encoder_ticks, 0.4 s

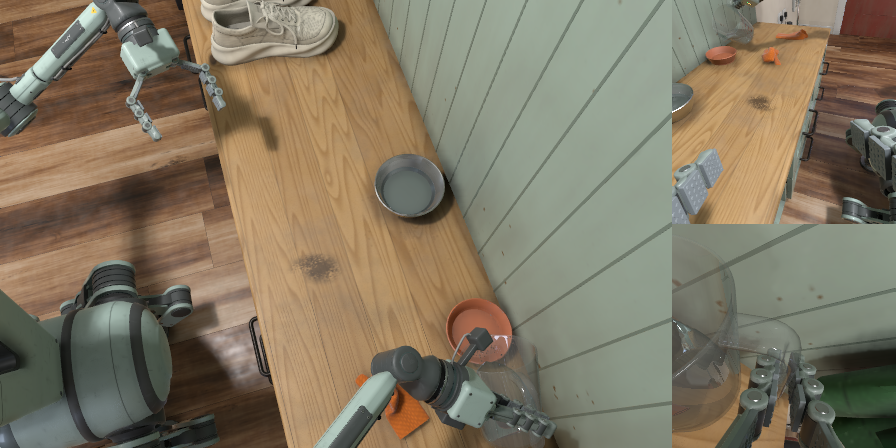R joints 94 29 -110 65 -150 64 37, 864 -323 168, 77 -51 -39, 0 -61 79, 9. L joints 8 51 23 106 -68 94 -40, 474 304 198, 26 -85 -46, -91 -38 18, 116. Torso joints 28. Camera 574 -272 1007, 10 37 -92, 96 -28 0
3115,2375,793,2789,338,2778,2465,9,2136,2623,2304,3258,1278,3115,1593,116,28

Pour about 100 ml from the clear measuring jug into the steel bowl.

3116,2377,794,2791,340,2778,2465,0,2135,2623,2305,3258,1278,3115,1592,116,28
